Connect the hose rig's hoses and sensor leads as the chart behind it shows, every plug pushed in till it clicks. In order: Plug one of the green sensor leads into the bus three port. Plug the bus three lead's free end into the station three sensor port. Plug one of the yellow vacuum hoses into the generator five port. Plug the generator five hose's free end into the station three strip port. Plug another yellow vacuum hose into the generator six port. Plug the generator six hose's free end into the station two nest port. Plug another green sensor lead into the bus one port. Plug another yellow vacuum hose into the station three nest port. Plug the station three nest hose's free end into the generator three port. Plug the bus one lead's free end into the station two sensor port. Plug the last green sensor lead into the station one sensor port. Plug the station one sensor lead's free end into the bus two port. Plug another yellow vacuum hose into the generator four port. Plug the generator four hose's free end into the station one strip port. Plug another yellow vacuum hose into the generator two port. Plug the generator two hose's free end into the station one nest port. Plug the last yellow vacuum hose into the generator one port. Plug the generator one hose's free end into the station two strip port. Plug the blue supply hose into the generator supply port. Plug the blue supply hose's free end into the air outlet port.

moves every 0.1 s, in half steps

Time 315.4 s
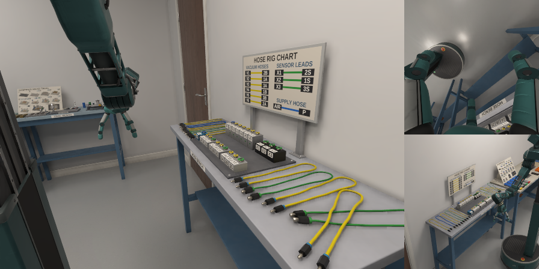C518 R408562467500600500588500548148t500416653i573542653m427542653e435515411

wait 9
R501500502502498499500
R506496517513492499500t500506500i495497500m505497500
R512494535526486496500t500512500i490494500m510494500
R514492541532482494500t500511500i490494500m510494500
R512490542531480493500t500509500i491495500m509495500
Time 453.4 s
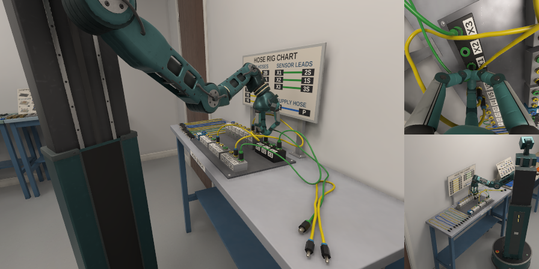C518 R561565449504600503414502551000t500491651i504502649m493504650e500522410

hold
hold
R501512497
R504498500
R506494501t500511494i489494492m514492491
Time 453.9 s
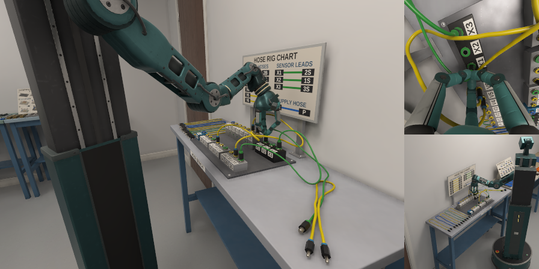C518 R561564449502600501414501551000t500491651i504502649m492504650e501522410

R500492500t500500498i501501499m502499498
R493484497t500492501i510506503m494504502
R489474493t500491502i512507504m492504502
R485462491501500497500t500493502m493504502
R481456488500500493500t500495501i504503501
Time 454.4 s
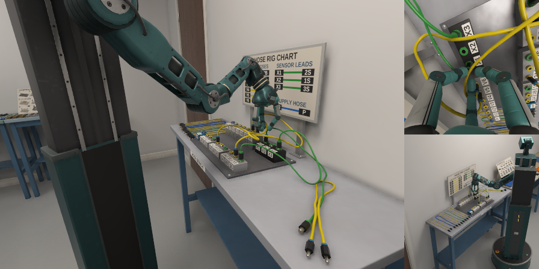C518 R559558447504600502414502551018t500482653i515508653m485509652e500523410

R479446489501500487500m499501500
R476436489504500483500t500501500
R477430486503500479500m501499500
R478428488502498477500
R479430489503498479500
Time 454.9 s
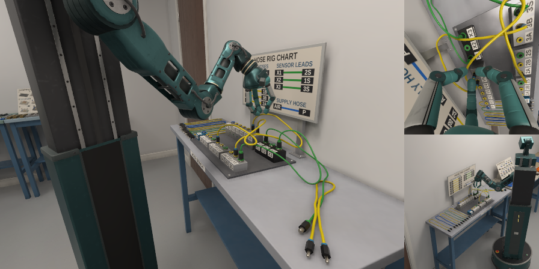C518 R554542445520598505415515550019t500482653i515509652m485509653e494527410

R479436489504500483500
R489460493
R496486498499500498500
hold
hold
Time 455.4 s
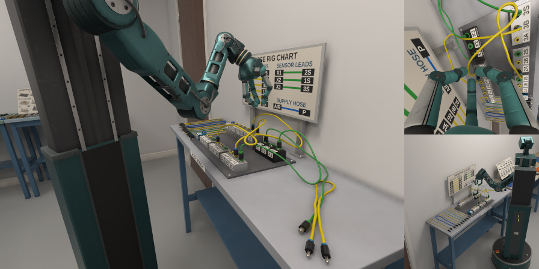C518 R552533443527596506416521551018t500482653i515509652m485509653e492527411

hold
hold
R500492500e500492500
R500476500e500478500
R500462500e500464500
R500450500e501454502
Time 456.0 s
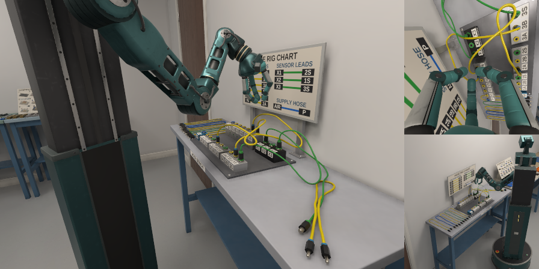C518 R552528443527596506416520551018t500482653i515509652m485509653e492523411

R500448500e502452503
R500454500e500458500
R500458500e500460500
R500462500e499462498
R500460500e499460498
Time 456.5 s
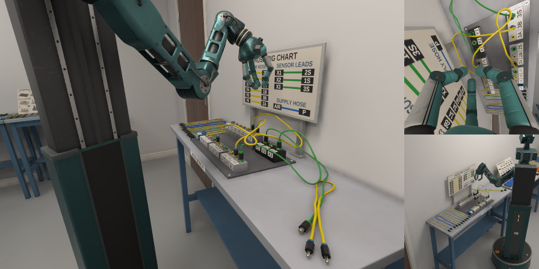C518 R552516444527596506416520551018t500482653i515509652m485509653e493511412

R500460500e499460498
R500462500e499462498
R499474498e496468493
hold
hold
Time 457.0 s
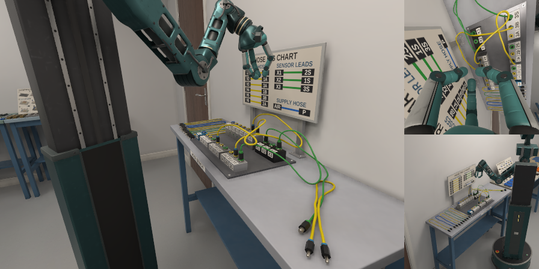C518 R552508443527596506416520551018t500482653i515509652m485509653e492502411

R500500500
hold
hold
R504498472499496498500
R508498441496494498500
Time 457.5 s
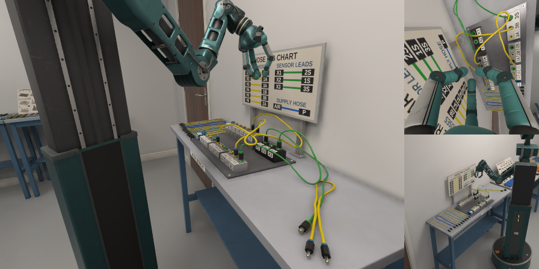C518 R552508442527596506416521549018t500482653i515509652m485509653e492503410

R509500416492494498500
R512500405488492500500
R513502400488492503500
R513504400484494505500
R513510400482496509500
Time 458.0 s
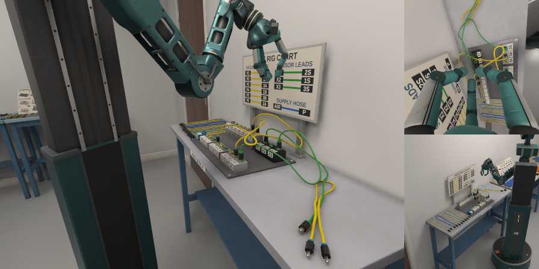C518 R555508417526597498412524542018t500482653i515509652m485509653e495510398

R514520402481496512500
R513532404481498519500
R514542409482498523500
R514552416482500528500
R513558426484502531500
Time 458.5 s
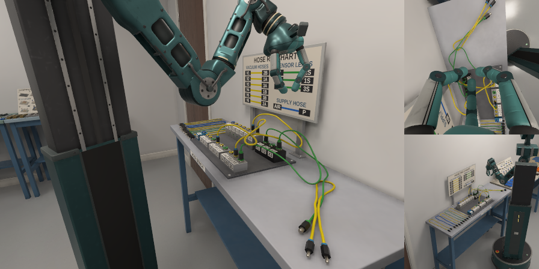C518 R558518391508598483408514536018t500482653i515509652m485509653e498513386

R511558439488504533500
R510556449490504532500
R510554456492506533500
R509554457492506533500
R508560453490504530500
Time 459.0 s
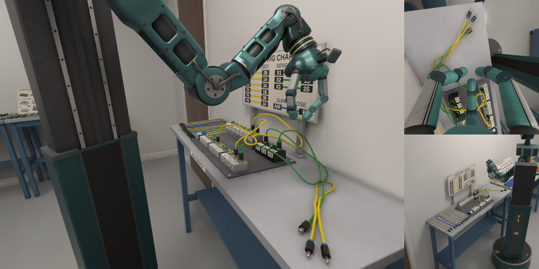C518 R560533377476594474409488540018t500482653i515509652m485509653e504511379

R510568444490502525500
R510576440488498522500
R510580437488496519500
R509582438489496516500
R508582441491498515500
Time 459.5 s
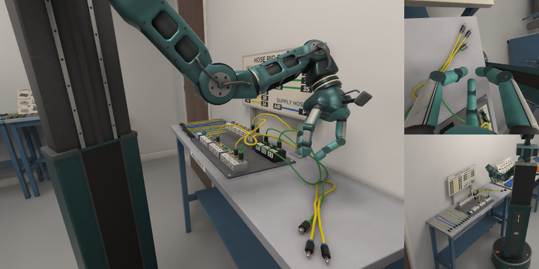C518 R561553361457583464413473541018t500482653i515509652m485509653e507510374

R509578450494498509500
R506574461496498505500
R504566476
R503552489
R501530497
